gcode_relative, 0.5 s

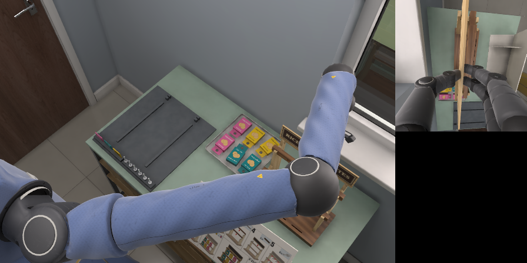R 785 -657 400, -8 1 -100, -97 21 8, 0, tips 0 -10 176, 15 11 178, -15 11 178. Base. Camera 18 -694 1620, 43 31 -85, 52 -85 -4

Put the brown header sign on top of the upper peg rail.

G91 G1 X-0.1 Y0.7 Z-12.1
